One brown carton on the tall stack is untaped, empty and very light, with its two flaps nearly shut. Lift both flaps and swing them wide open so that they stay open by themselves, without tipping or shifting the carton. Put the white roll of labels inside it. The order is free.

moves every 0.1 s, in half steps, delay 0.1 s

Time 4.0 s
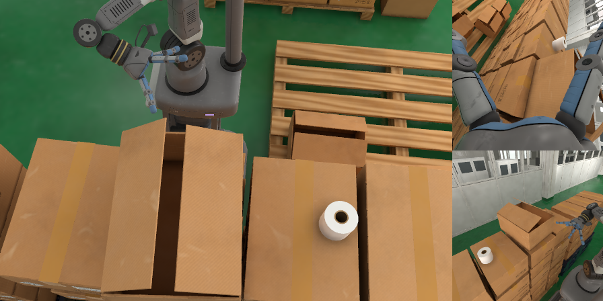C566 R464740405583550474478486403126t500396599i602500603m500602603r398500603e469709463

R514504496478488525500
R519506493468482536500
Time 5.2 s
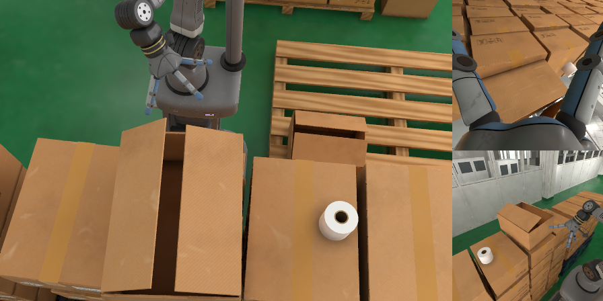C566 R470744400539584462559446441126t500396599i602500603m500602603r398500603e475713482

R492498502474466546500
R488498500475466548500
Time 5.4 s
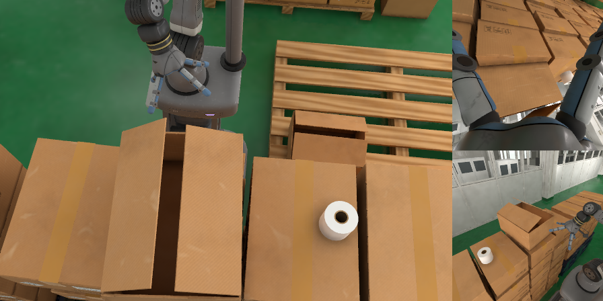C566 R470744400528586458575453454126t500396599i602500603m500602603r398500603e474714486

R487498498477464550500
R486500497478464549500
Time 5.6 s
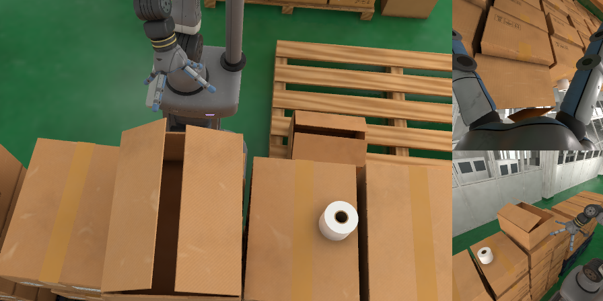C566 R469744400518586453588464469126t500396599i602500603m500602603r398500603e472716490

R483500496482468546500
R485498495487476536500
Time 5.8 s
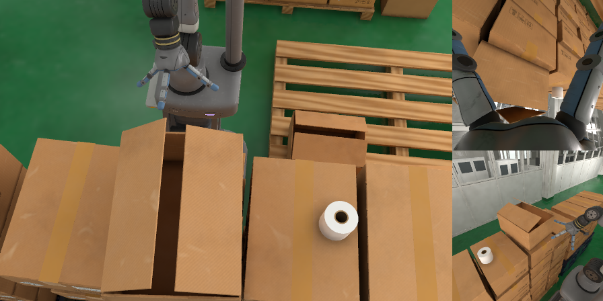C566 R467744399509585448597480484126t500395599i602500603m500602603r398500603e469717493

R488498496491482527500
R493498497495490515500
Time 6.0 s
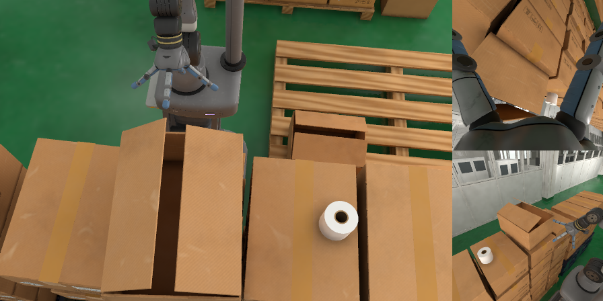C566 R465744399502583444600494494126t500395599i602500603m500602602r398500603e466718495

hold
R498498501
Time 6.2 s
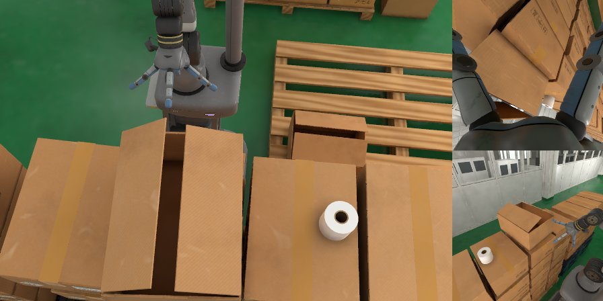C566 R465744398499582442600500499126t500395599i602500602m500602602r398500602e465719495

hold
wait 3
R496498500
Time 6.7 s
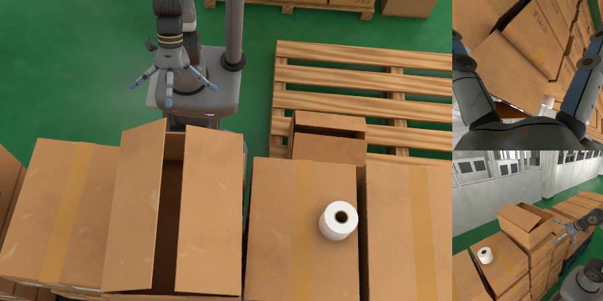C566 R465744398499582443600500499126t500395599i602500602m500602602r398500602e465719495

hold
hold
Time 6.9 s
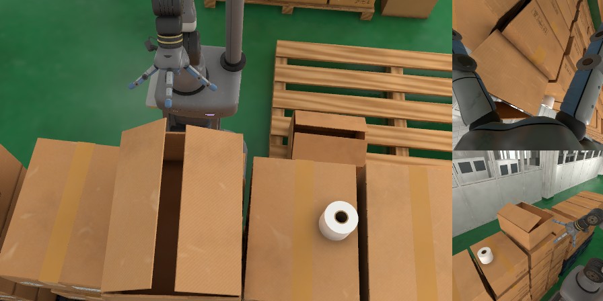C566 R464744398499582443600500499126t500395599i602500602m500602602r398500602e465719495

R498498501
hold
R498498485
R497498457
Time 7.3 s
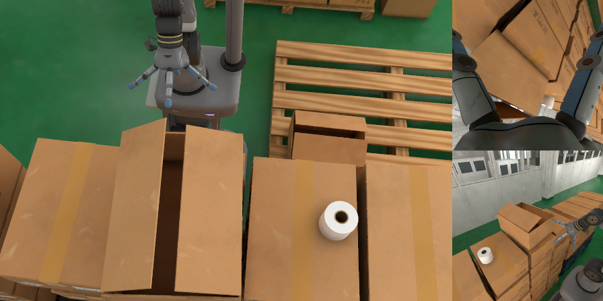C566 R464744399499582443600500499126t500395599i602500602m500602602r398500602e465719496

R499498433
R497498419
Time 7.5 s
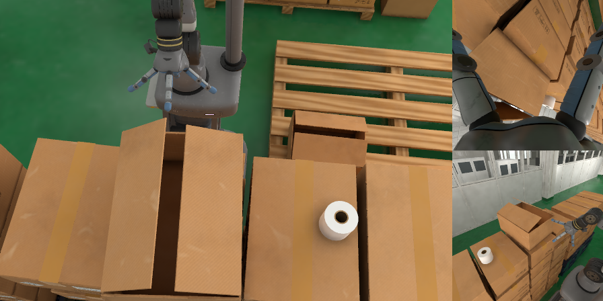C566 R464744395499582443600500499126t500395599i602500602m500602602r398500602e465717492

R495490419
R488474427
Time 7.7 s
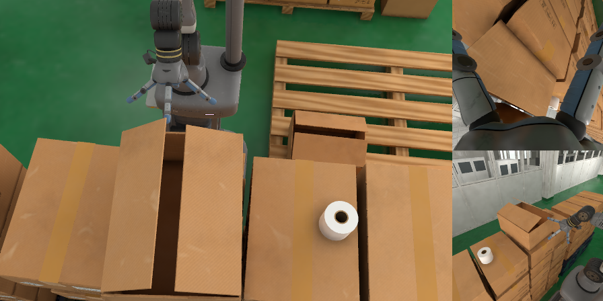C566 R464744386499582443600500499126t500395599i602500602m500602602r398500602e465713484

R475454447497502499500
R457434472497504499500
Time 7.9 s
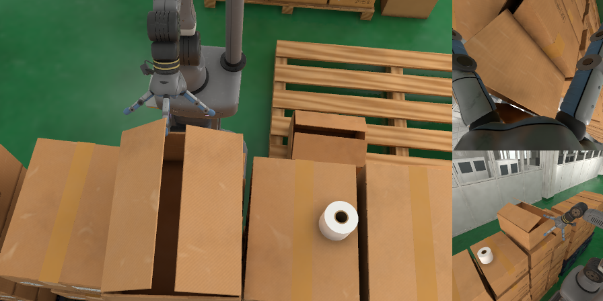C566 R463742378499582443600500499126t500395599i602500602m500602602r398500602e465711476

R438430491500506500500
R425438499500508500500r497500496
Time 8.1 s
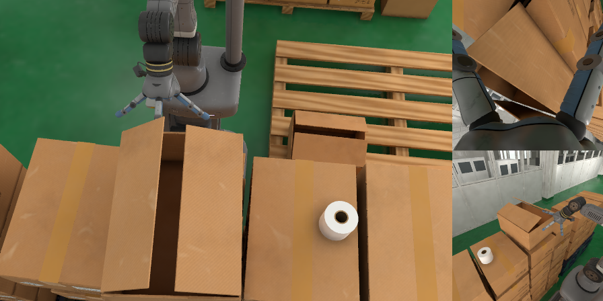C566 R459735374499582443600500498126t500395599i602500602m500602602r398500602e466710471

R414456501498508501500r496500495
R407474501498508501500
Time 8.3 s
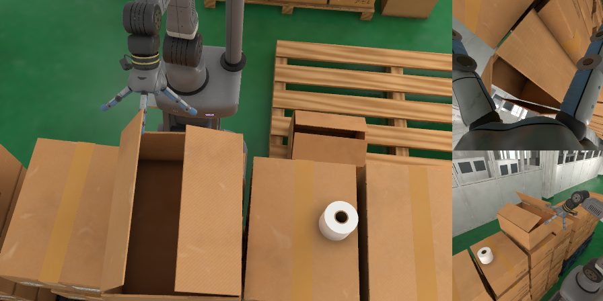C566 R452728374497582443600500495126t500395599i602500602m500602602r398500602e467709467

R404494500500508500500r495500494
R404514500500508500500
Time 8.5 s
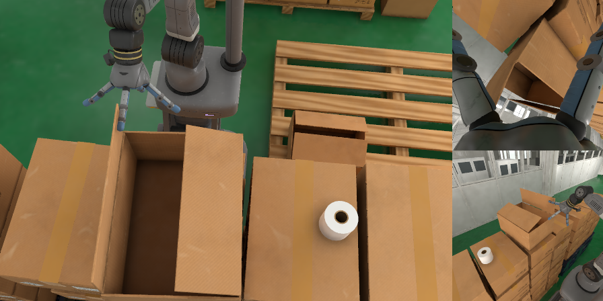C566 R442725374496582443600500492126t500395599i602500602m500602602r397500601e467709463

R411534501498508501500r496500495
R421552502498508501500
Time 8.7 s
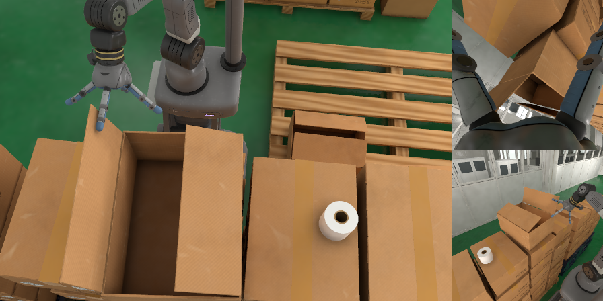C566 R432727374495582443599499490126t500395599i602500602m500602602r396500601e466708460

R438556503
R457548503501504502500r497500497
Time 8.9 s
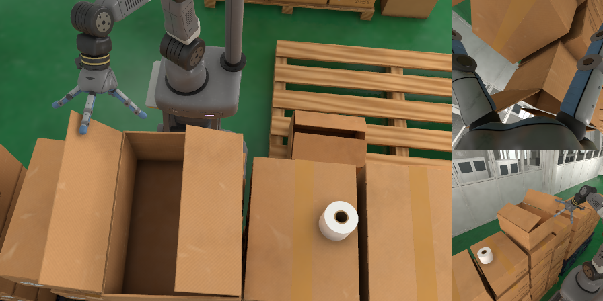C566 R423732374493582443599500487126t500395599i602500602m500602602r396500601e465708459

R492532502501502502500r498500498
R534512502500498500500r498500498
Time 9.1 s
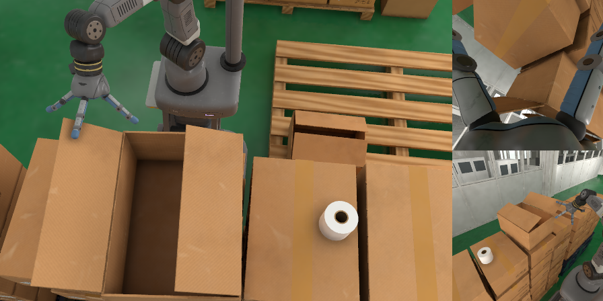C566 R418738374492582443599500486126t500395599i602500602m500602602r396500601e464708458

R572498503500494500500
R595496502500494500500
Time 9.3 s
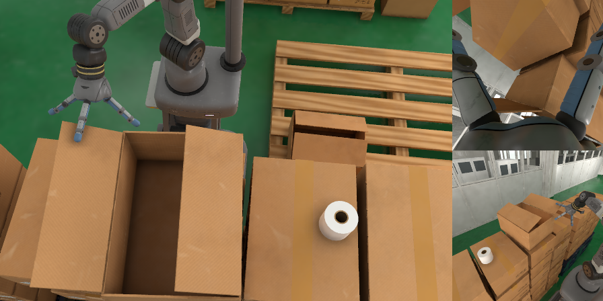C566 R421740374493582443599500487126t500395599i603500602m500603602r398500603e466708460

R604504502500492500500
R605514503500490500500
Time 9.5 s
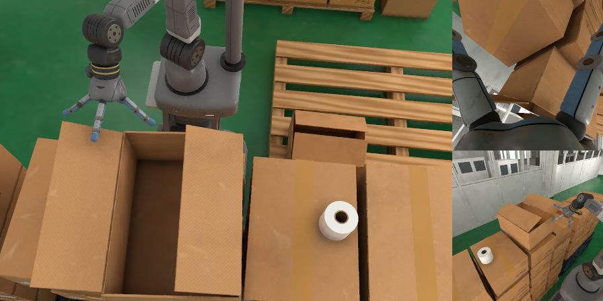C566 R431740374493582443599500489126t500395599i603500602m500603602r396500600e468709464

R603522503502490499500
R602526501501490497500
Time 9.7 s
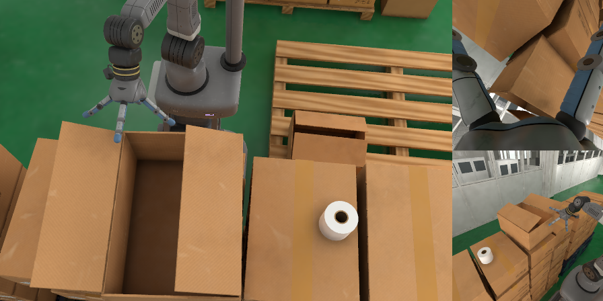C566 R443741374495582443600501492126t500395599i603500602m500603602r396500600e469709469

R599524500499490498500
R595516502499492498500
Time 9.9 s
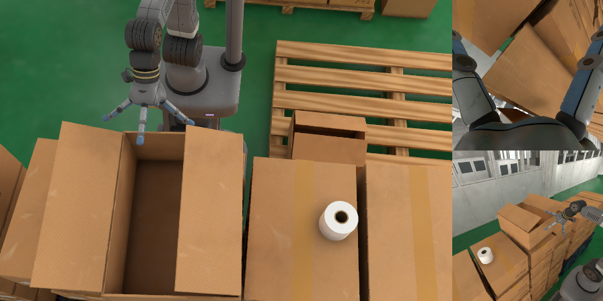C566 R454744374497582443600501496126t500395599i603500602m500603602r396500600e467710472

R591508503502492499500
R585500502501492497500
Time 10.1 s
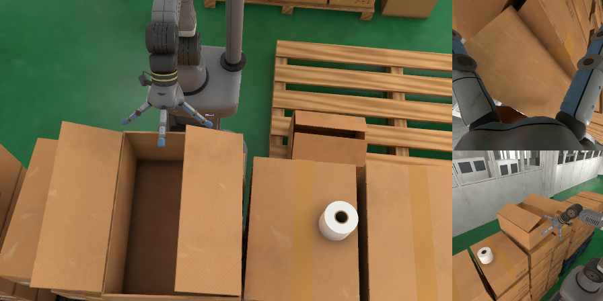C566 R465746374499582442600501498126t500395599i603500602m500603602r396500600e465710474

R577480502501492497500
R562448502499492498500
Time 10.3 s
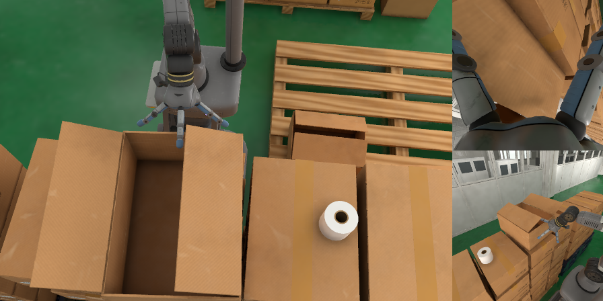C566 R474747374500582443600500501126t500395599i603500602m500603602r396500600e463710473

R552428501500494500500
R552426501500496500500
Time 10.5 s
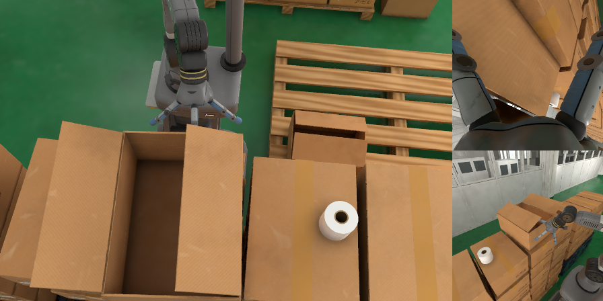C566 R481742374502582442600500504126t500395599i603500602m500603602r396500600e462709471

R561434500500494500500r498500498
R574444502499492498500
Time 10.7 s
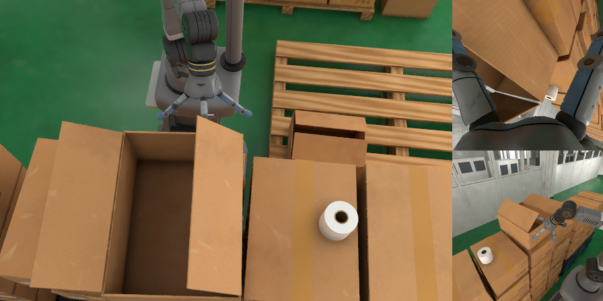C566 R487734374502582443600501505126t500395599i603500602m500603602r396500601e462709466

R581460502499492498500r497500497
R588480502500492500500r497500496
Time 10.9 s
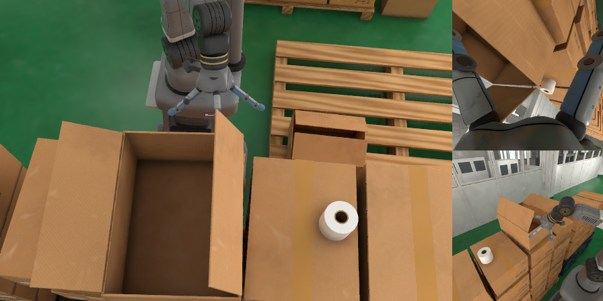C566 R495728373504582443600500508126t500395599i603500602m500603602r397500601e464708461

R590500501502494499500r496500495
R587518500501496497500
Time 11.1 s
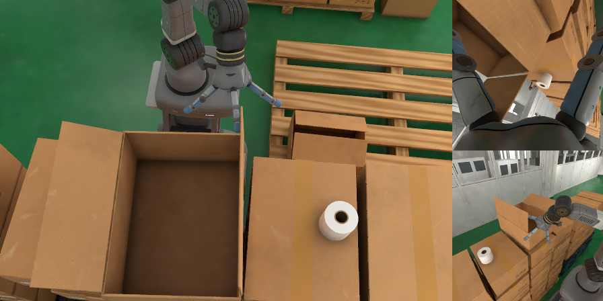C566 R504725373505582443599501510126t500395599i603500602m500603602r397500601e467709456

R581534502499496498500r497500495
R572548503
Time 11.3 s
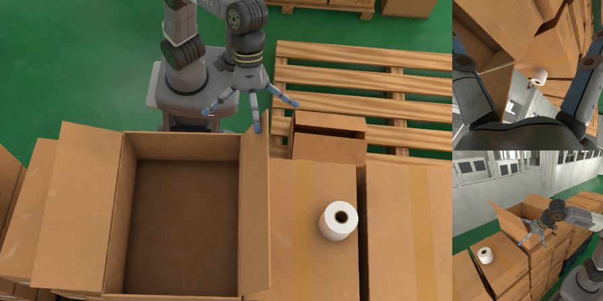C566 R514727373506582443599500511126t500395599i603500601m500603601r396500600e471709453

R554550504r496500494
R537544503r499500498
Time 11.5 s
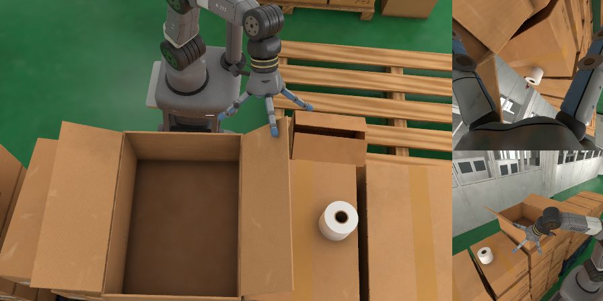C566 R522732373507582443599500512126t500395599i603500601m500603601r395500599e474709451

R518528503r499500499
R506512501
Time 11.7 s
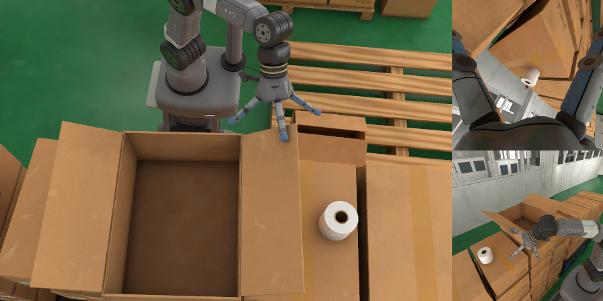C566 R527737373507582443599500512126t500395599i603500601m500603601r395500599e475710450

hold
R497498502
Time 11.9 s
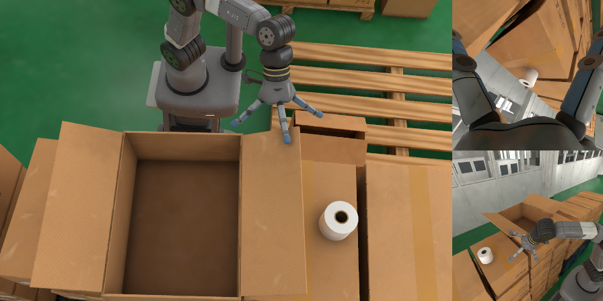C566 R528739373507582443599500512126t500395599i603500601m500603601r396500601e475710450

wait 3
R497496502r499500498
hold
hold
